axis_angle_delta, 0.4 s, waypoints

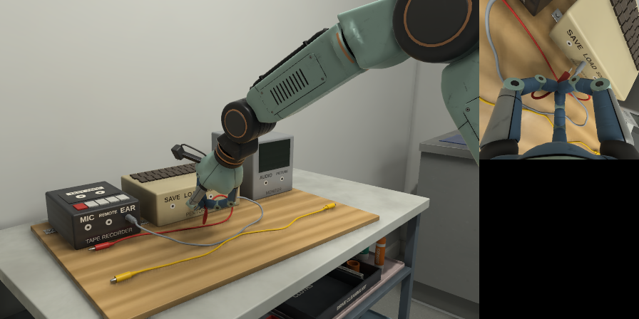R 629 44 955, 61 0 -80, 26 -95 20, 1, tips 0 -11 132, 5 2 130, -8 6 133. Base. Camera -69 505 1256, 76 -61 -24, -63 -78 0

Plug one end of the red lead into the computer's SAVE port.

position: 1.7 2.6 -1.8; rotation: 0.96 -0.26 0.11 0.3; gripper: 0.0; thumb: 0.0 0.4 -0.2; index: -0.3 -0.1 -0.1; middle: 0.6 -0.5 -0.4
base: 0.0 0.0 0.0
